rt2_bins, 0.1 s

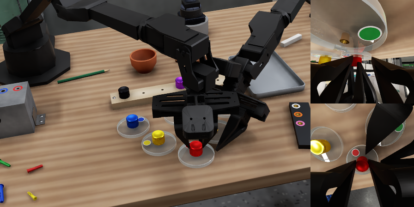R 525 -127 751, 0 -1 -100, 20 98 -1, 24. L 517 -96 742, 53 -63 -57, 76 65 0, 36. Camera 1090 -263 1258, -81 10 -57, 18 98 -9

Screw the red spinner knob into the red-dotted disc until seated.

0 128 128 128 128 128 118 183 129 128 128 128 128 128 116
